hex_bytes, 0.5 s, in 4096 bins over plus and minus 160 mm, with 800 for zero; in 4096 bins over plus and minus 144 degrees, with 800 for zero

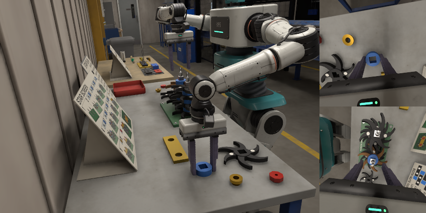R 81 254 1216, 0 100 0, -98 0 -20, 72. L 98 458 660, -1 100 0, -98 -1 -19, 53. Base. Camera 1272, -3 35 94, 100 8 0

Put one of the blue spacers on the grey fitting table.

802801A938008008006FD800800800800800800AAC800800800
